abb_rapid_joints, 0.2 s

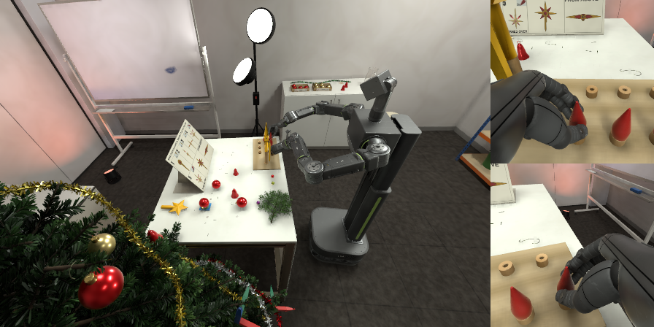R joints 60 56 -63 106 41 -55 97, 617 -214 1049, 31 53 -79, 87 -50 0, 14, tips 13 25 105, 20 50 105, 5 52 106, -8 34 48, -18 34 44. L joints 76 20 -86 100 28 -75 128, 592 -45 1048, 31 -53 -79, -87 -50 0, 14, tips 13 -27 104, 20 -52 105, 5 -54 105, -8 -35 48, -18 -34 44. Torso joints 787. Base. Camera 533 1069 1916, 17 -73 -66, -98 -17 -7
T_ROB_R: MoveAbsJ [59.9,56.3,-63.2,105.5,40.9,-54.7,97.4], vmax, fine, tool0;
T_ROB_R: g_MoveTo 13.8;
T_ROB_R: Set_thumb [13.1,24.8,104.6];
T_ROB_R: Set_index [19.9,50.2,105.3];
T_ROB_R: Set_middle [5.2,52.2,105.7];
T_ROB_R: Set_ring [-7.9,33.8,48.5];
T_ROB_R: Set_little [-17.9,33.6,43.6];
T_ROB_L: MoveAbsJ [76.4,20.4,-85.8,99.7,28.4,-75.1,128.1], vmax, fine, tool0;
T_ROB_L: g_MoveTo 13.5;
T_ROB_L: Set_thumb [13.0,-27.1,104.1];
T_ROB_L: Set_index [20.4,-52.0,105.3];
T_ROB_L: Set_middle [5.0,-54.4,104.6];
T_ROB_L: Set_ring [-8.2,-34.8,48.3];
T_ROB_L: Set_little [-18.0,-33.9,43.9];
Set_torso [787.4];
Set_base [0.0,0.0,0.0];

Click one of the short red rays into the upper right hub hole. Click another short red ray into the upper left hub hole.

T_ROB_R: MoveAbsJ [63.2,55.1,-61.6,105.9,45.2,-58.2,97.6], vmax, fine, tool0;
T_ROB_R: g_MoveTo 0.0;
T_ROB_R: Set_thumb [14.6,40.6,100.1];
T_ROB_R: Set_index [19.2,42.5,102.7];
T_ROB_R: Set_middle [4.5,43.4,101.8];
T_ROB_R: Set_ring [-7.9,34.6,47.9];
T_ROB_R: Set_little [-17.8,34.3,43.1];
T_ROB_L: MoveAbsJ [81.0,23.9,-87.2,104.9,32.5,-74.9,131.6], vmax, fine, tool0;
T_ROB_L: g_MoveTo 0.5;
T_ROB_L: Set_thumb [15.0,-45.6,97.5];
T_ROB_L: Set_index [18.8,-42.5,102.2];
T_ROB_L: Set_middle [5.3,-45.8,101.8];
T_ROB_L: Set_ring [-8.2,-34.9,48.1];
T_ROB_L: Set_little [-18.0,-34.9,42.9];
Set_base [0.0,0.2,0.0];
